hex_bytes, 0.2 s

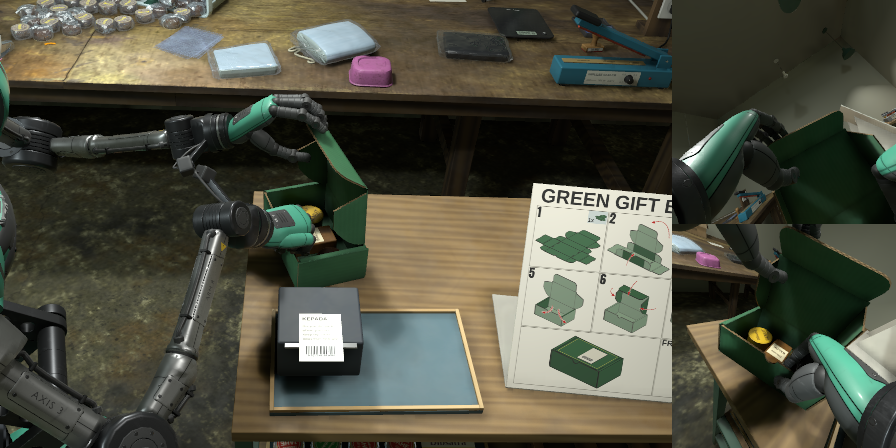R -37 775 871, 3 94 33, 84 -20 51, 0, tips 16 38 123, 17 50 124, 7 45 63, -10 43 56, -22 42 50. L -4 626 965, 93 37 -10, -37 93 -1, 49, tips 15 -14 124, 21 -79 126, 4 -79 125, -13 -80 122, -27 -82 109. Base. Camera 1639, 4 64 77, 100 -6 0

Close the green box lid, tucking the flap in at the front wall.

800800800800800800FFF8008008008008008008008008008008008008008008008147E27707B87F87DE7C1800800800800800800800800800800800800800800800800800800
